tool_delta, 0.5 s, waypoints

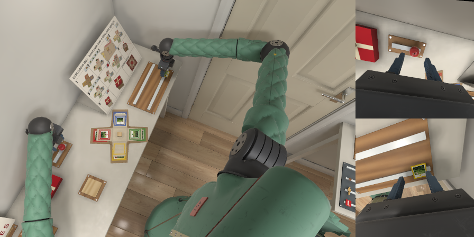R 72 1213 804, 0 100 0, 38 0 93, 56. L -423 1186 345, 0 100 0, 35 0 93, 52. Base. Camera 2076, 11 92 39, 99 -12 0

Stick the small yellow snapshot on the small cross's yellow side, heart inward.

R496514500500500495500 L500499501 B500500500
